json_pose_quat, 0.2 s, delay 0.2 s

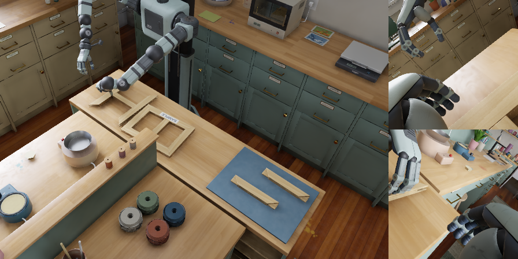R 532 -129 86, -1 33 -94, 96 25 8, 47, tips 12 9 104, 17 69 105, 4 70 105, -10 69 102. L 555 41 46, -30 -7 -95, 2 100 -8, 47, tips 13 -9 104, 18 -68 106, 4 -68 105, -10 -68 102. Base. Camera 1421 1246 1303, -56 -39 -73, -62 78 6
{"right": {"position": [0.532, -0.129, 0.086], "rotation": [0.104, -0.597, -0.785, -0.132], "gripper": 0.047, "thumb": [0.012, 0.009, 0.104], "index": [0.017, 0.069, 0.105], "middle": [0.004, 0.070, 0.105], "ring": [-0.010, 0.069, 0.102]}, "left": {"position": [0.555, 0.041, 0.046], "rotation": [0.152, -0.015, -0.988, 0.039], "gripper": 0.047, "thumb": [0.013, -0.009, 0.104], "index": [0.018, -0.068, 0.106], "middle": [0.004, -0.068, 0.105], "ring": [-0.010, -0.068, 0.102]}, "base": [0.000, 0.000, 0.000]}

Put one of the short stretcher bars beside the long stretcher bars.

{"right": {"position": [0.510, -0.116, 0.086], "rotation": [0.129, -0.420, -0.892, -0.107], "gripper": 0.048, "thumb": [0.012, 0.010, 0.104], "index": [0.017, 0.068, 0.105], "ring": [-0.010, 0.070, 0.102]}, "left": {"position": [0.533, 0.107, 0.071], "rotation": [0.144, 0.119, -0.981, 0.059], "gripper": 0.049, "index": [0.018, -0.071, 0.105], "middle": [0.004, -0.070, 0.105], "ring": [-0.010, -0.069, 0.102]}}
